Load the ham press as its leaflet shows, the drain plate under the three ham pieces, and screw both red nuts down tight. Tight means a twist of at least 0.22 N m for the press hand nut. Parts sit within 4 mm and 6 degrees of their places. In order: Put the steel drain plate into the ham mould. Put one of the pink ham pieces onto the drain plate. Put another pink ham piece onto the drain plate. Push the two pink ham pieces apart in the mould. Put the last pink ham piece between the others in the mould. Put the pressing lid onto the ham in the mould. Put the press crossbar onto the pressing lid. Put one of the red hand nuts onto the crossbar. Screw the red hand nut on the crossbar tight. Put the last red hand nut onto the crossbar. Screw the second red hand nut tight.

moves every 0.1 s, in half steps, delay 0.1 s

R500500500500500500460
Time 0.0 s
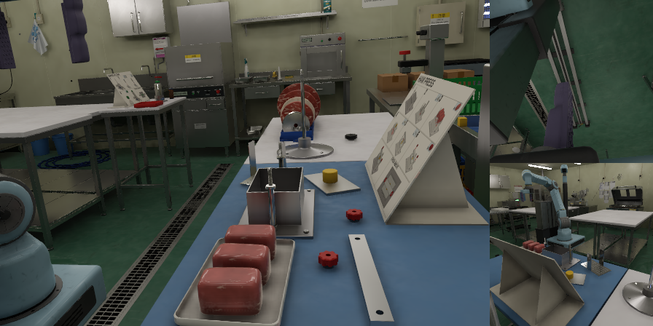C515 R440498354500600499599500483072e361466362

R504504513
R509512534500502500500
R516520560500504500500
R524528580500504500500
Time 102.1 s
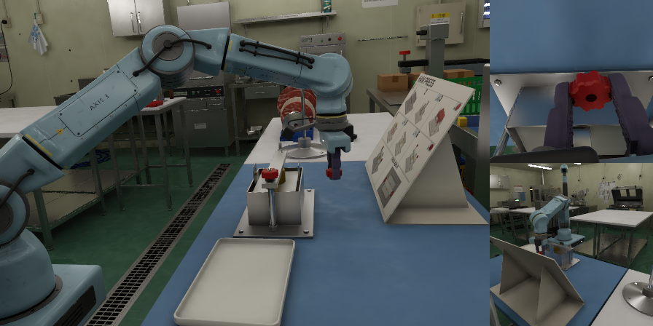C515 R540566463500600500520500402031e460497450

R472466528500402500500
R474466529500402500500
R474466529500402500500
R474466529500402500500e481476493
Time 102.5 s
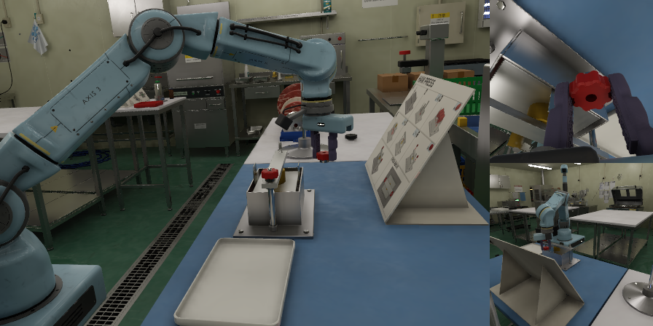C515 R534558470500600500582500443031e457490446

R472464528500402500500e481478493
R471466530500402500500
R474466529500402500500
R474466529500402500500
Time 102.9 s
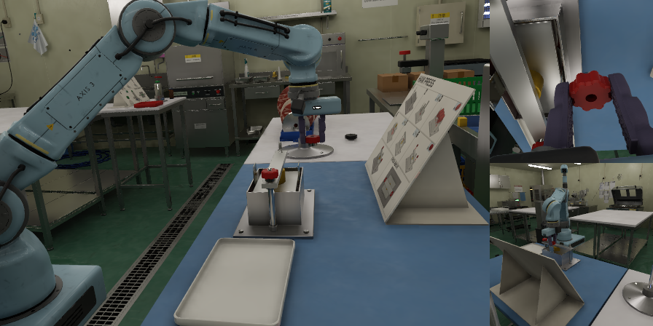C515 R527551476500600500599500515031e453485444

R471470530500402500500
R469480533500400500500
R468490535500402500500
R469504533500408500500
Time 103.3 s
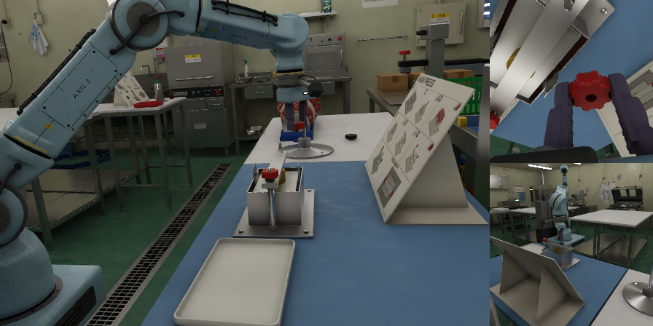C515 R521545483500600500562500579031e450482443

R471512530500416500500
R479520523500440500500
R488522514499464502500
R495514504501484503500
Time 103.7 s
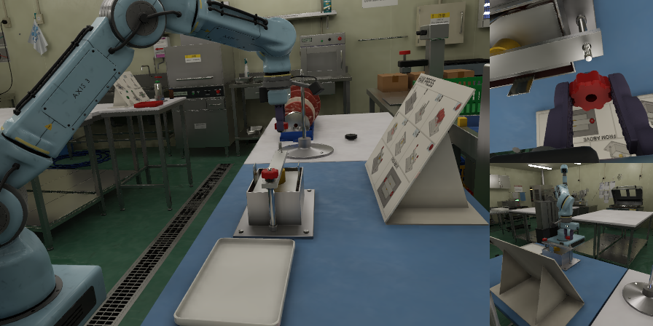C515 R516548489500600500512500599031e450482442

R499506502
R500500500
hold
R500502500
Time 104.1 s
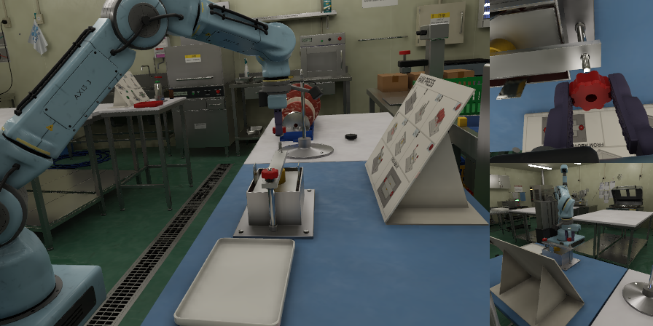C515 R515549489499600500508500600031e451482442

R500510500
R500520500
R500528500499500497500
R500532500
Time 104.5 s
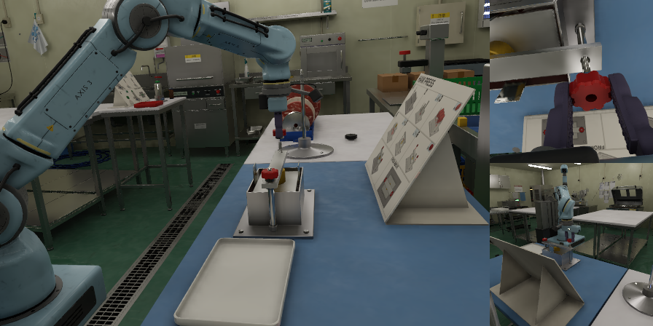C515 R515552489499600500508500600031e451483443

R500532500
R501528498
R500516500
hold
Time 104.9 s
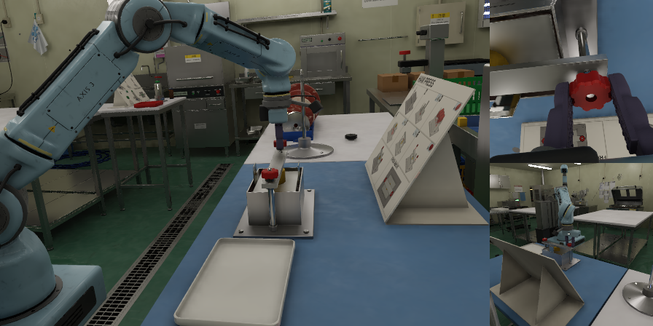C515 R515559489500600500508500600031e452484443

hold
R495504502500544500500
R489504503500590500500
R487504507500604500500
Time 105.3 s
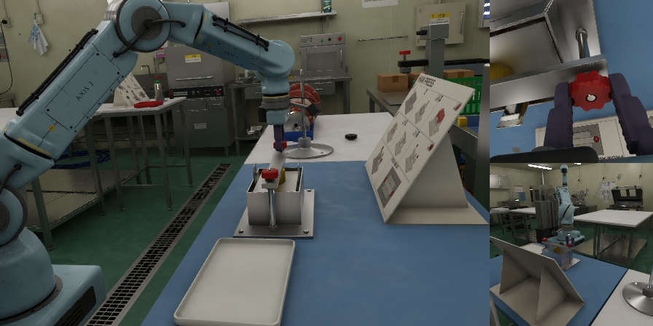C515 R514559490500600500540500592031e450483445

R488504510500608500500
R492504511502606501500
R494504512502606501500
R497504514500608500500
